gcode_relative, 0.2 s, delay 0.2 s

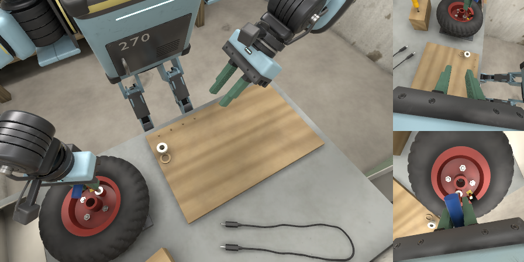R 429 -301 139, 0 1 -100, -44 -90 -1, 17. L 427 38 234, 0 -67 -74, -100 0 0, 30. Base. Camera 675 -144 620, -44 21 -87, 48 87 -3

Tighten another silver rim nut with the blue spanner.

T1 G91 G1 X0.3 Y0.1 Z0.1 A0.0 B-0.1 C1.0 S0.0
